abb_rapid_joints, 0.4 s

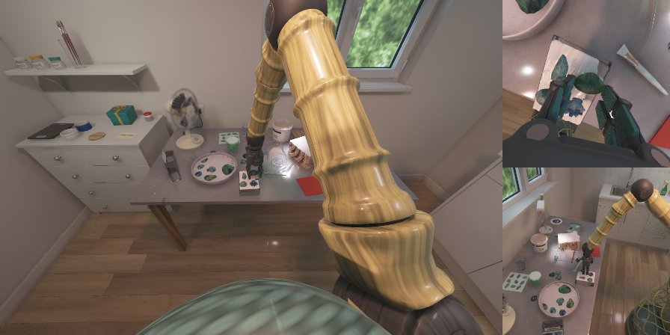R joints 130 7 -5 103 0 -27 3, 737 -324 839, 0 1 -100, -22 -98 -1, 48. Torso joints 633. Base. Head -24 42. Camera 127 -35 1489, 68 -30 -67, -41 -91 0
MoveAbsJ [129.7,7.1,-5.4,102.6,0.2,-26.8,3.4], vmax, fine, tool0;
g_MoveTo 47.9;
Set_torso [633.5];
Set_base [0.0,0.0,0.0];
Set_head [-24.0,41.9];

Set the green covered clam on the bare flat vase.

MoveAbsJ [128.5,7.2,-5.3,102.4,0.2,-25.7,3.3], vmax, fine, tool0;
g_MoveTo 39.9;
